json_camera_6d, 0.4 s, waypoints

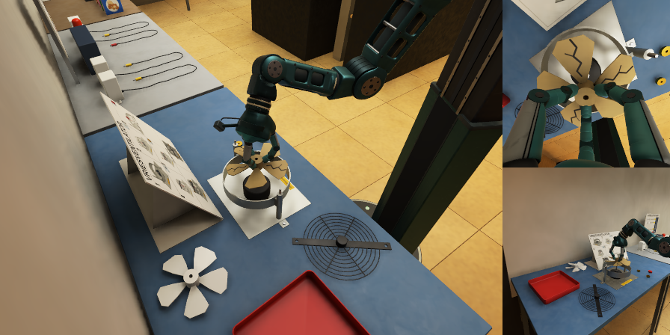R 15 -24 815, 3 69 72, 47 -65 60, 28, tips 0 -23 152, 20 11 152, -19 11 151. Base. Camera 717, -4 -69 -72
{"arm": {"position": [0.015, -0.024, 0.815], "rotation": [-0.883, -0.319, 0.344, 0.468, -0.650, 0.599], "gripper": 0.028, "thumb": [0.000, -0.023, 0.152], "index": [0.020, 0.011, 0.152], "middle": [-0.019, 0.011, 0.151]}, "base": [0.000, 0.000, 0.000]}

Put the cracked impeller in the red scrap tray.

{"arm": {"position": [0.060, -0.062, 0.800], "rotation": [-0.883, -0.317, 0.345, 0.468, -0.651, 0.597], "gripper": 0.013, "thumb": [0.000, -0.002, 0.141], "index": [-0.005, -0.004, 0.137], "middle": [0.005, -0.003, 0.137]}, "base": [0.000, 0.000, 0.000]}
